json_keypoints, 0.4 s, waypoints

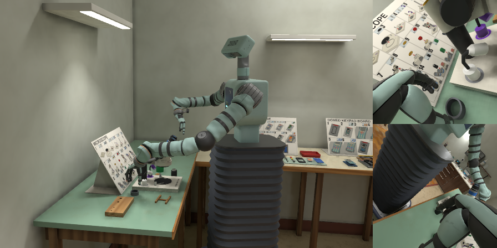R 305 -357 221, 0 0 -100, -17 99 0, 59, tips 12 -10 103, 12 88 104, 5 37 62. L 577 153 70, -1 0 -100, -74 67 0, 56, tips 12 -5 105, 20 -74 105, 5 -74 106. Base. Camera 461 1665 631, -9 -98 -17, -100 9 2
{"right": {"points": [304.7, -356.6, 340.7, 311.4, -396.2, 220.8, 298.0, -318.0, 220.5], "thumb": [12.2, -9.5, 103.2], "index": [12.5, 87.7, 104.2], "middle": [5.4, 37.1, 62.4]}, "left": {"points": [577.4, 153.3, 190.3, 548.5, 178.8, 70.4, 605.0, 127.6, 70.1], "thumb": [12.4, -4.9, 104.8], "index": [20.3, -73.9, 105.2], "middle": [5.2, -73.6, 105.7]}, "base": [0.0, 0.0, 0.000]}

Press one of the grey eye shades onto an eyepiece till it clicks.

{"right": {"points": [304.7, -356.6, 340.6, 311.4, -396.3, 220.8, 298.0, -318.0, 220.4], "thumb": [12.3, -9.6, 103.2], "index": [12.4, 88.5, 103.8], "middle": [5.5, 37.8, 63.2]}, "left": {"points": [577.1, 151.3, 185.7, 548.3, 177.5, 65.9, 605.6, 126.8, 65.5], "thumb": [12.4, -4.7, 104.7], "index": [20.3, -74.0, 105.2], "middle": [5.2, -73.8, 105.7]}, "base": [0.0, -0.1, 0.000]}
